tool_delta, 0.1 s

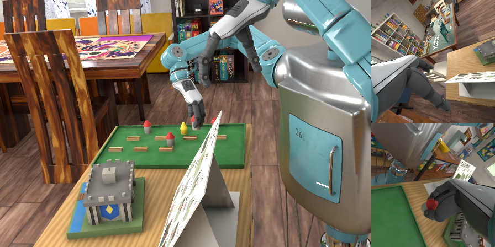R -13 571 1329, 1 100 0, 38 -1 -92, 21, tips 15 26 124, 24 63 126, 6 62 125. L 66 260 828, 0 100 0, 90 0 44, 96, tips 15 12 123, 21 -106 124, 4 -106 125. Base. Camera 734, -3 40 92, 100 8 0

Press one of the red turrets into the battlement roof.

R442539500499499521485t501507499i499495499m500498500 L500500500 B500500500
